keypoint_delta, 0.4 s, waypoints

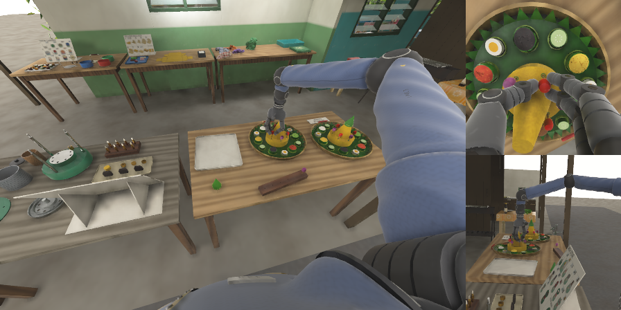R 268 657 849, 1 100 -1, -85 1 53, 10, tips 0 -19 176, 15 15 178, -15 13 178. Base. Camera 1548, 0 72 69, 100 0 0

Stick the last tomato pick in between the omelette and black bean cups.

R500510499491500505509500494t500512496i500490496m500492497 B500500500
